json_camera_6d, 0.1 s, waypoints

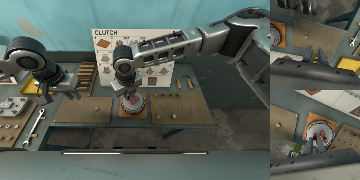R -31 27 455, 0 54 84, 85 -45 29, 15. L -250 29 407, 0 54 84, -100 -1 0, 22. Base. Head 0 57. Camera 492, 0 -54 -84
{"right": {"position": [-0.031, 0.027, 0.455], "rotation": [-0.535, -0.709, 0.459, 0.845, -0.451, 0.287], "gripper": 0.015}, "left": {"position": [-0.250, 0.029, 0.407], "rotation": [-0.010, 0.841, -0.542, -1.000, -0.011, 0.002], "gripper": 0.022}, "base": [0.000, 0.000, 0.000], "head": [-0.002, 1.000]}

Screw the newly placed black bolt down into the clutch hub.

{"right": {"position": [-0.031, 0.027, 0.456], "rotation": [-0.711, -0.590, 0.383, 0.703, -0.600, 0.382], "gripper": 0.015}, "left": {"position": [-0.249, 0.029, 0.407], "rotation": [-0.010, 0.840, -0.543, -1.000, -0.012, -0.001], "gripper": 0.022}, "base": [0.000, 0.000, 0.000], "head": [0.000, 0.998]}
